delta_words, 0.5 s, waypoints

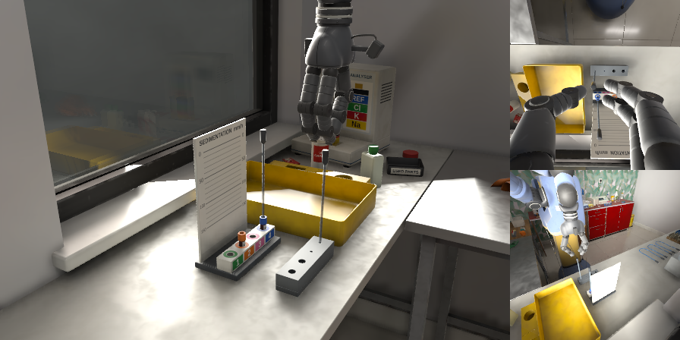R 130 233 832, 0 100 0, -56 0 -83, 28, tips 0 -26 177, 15 25 178, -15 24 178. Camera 500, 0 35 94, 100 1 0

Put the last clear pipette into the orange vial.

R right 3 down 42 away 1 tipaway 0 close 1t500500500i500500500m500500500
